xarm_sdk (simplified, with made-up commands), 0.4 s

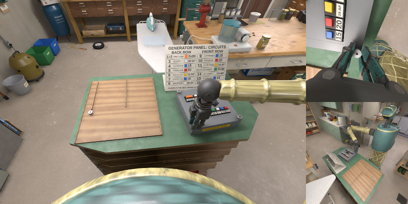R 511 -222 973, 0 0 -100, -100 -8 0, 23. Base. Head -1 48. Camera 129 -3 1566, 67 -1 -74, -2 -100 0
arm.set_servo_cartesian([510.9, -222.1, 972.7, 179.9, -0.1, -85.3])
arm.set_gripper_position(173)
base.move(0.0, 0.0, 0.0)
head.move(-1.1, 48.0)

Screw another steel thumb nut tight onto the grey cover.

arm.set_servo_cartesian([511.2, -222.0, 970.8, 180.0, 0.0, -42.6])
arm.set_gripper_position(250)
